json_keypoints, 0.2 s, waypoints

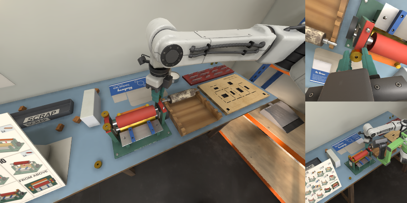R 771 15 160, 0 0 -100, -51 86 0, 26. Base. Head -25 50. Camera 512 162 480, 58 -27 -76, -43 -91 0
{"arm": {"points": [771.1, 15.9, 280.2, 782.9, -4.3, 160.3, 759.6, 35.2, 160.1]}, "base": [0.0, 0.0, 0.000], "head": [-0.439, 0.870]}

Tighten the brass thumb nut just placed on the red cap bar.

{"arm": {"points": [770.6, 16.3, 279.9, 771.0, 5.8, 159.9, 770.1, 25.8, 159.8]}, "base": [0.0, -0.1, 0.000]}
